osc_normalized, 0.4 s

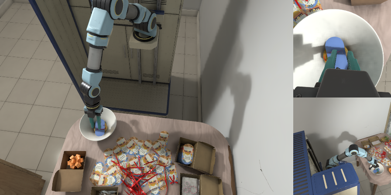R -18 -726 56, -1 -34 -94, -100 5 -1, 25. Camera 297 -1105 1003, -7 53 -85, 99 13 0

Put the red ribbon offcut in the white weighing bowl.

[0.000, -0.005, 0.020, 0.000, 0.000, 0.000, 0.25]
